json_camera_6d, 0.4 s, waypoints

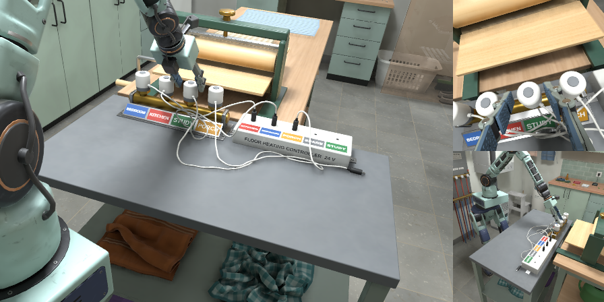R -103 -190 1034, 13 33 94, 95 23 -21, 56. Base. Camera 538, 8 -83 -55
{"arm": {"position": [-0.103, -0.190, 1.034], "rotation": [0.280, -0.918, 0.282, 0.952, 0.226, -0.208], "gripper": 0.056}, "base": [0.000, 0.000, 0.000]}

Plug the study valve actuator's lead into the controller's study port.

{"arm": {"position": [-0.117, -0.223, 0.935], "rotation": [0.280, -0.917, 0.285, 0.952, 0.227, -0.206], "gripper": 0.056}, "base": [0.000, -0.001, 0.000]}
